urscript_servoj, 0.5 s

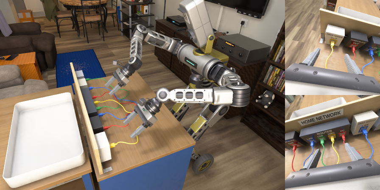R joints 116 19 -118 92 -118 60 89, 615 -72 937, 77 -4 -64, -6 -100 0, 79. L joints 116 49 -119 94 -115 44 57, 632 260 936, 77 -4 -64, -5 -100 0, 79. Torso joints 276. Base. Camera 850 802 1543, -37 -72 -59, -89 45 1
servoj([2.0309, 0.3278, -2.0536, 1.5970, -2.0636, 1.0552, 1.5539]) # right
rq_move(73) # right
servoj([2.0292, 0.8537, -2.0821, 1.6475, -2.0006, 0.7739, 1.0027]) # left
rq_move(72) # left
set_torso([0.276])
set_base([0.000, 0.000, 0.0000])

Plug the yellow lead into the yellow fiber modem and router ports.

servoj([2.1028, 0.3639, -2.0405, 1.7437, -2.0445, 1.1245, 1.6180]) # right
rq_move(51) # right
servoj([2.1104, 0.9437, -2.0880, 1.8032, -2.0122, 0.8490, 1.0336]) # left
rq_move(51) # left
set_base([0.000, 0.000, -0.0002])
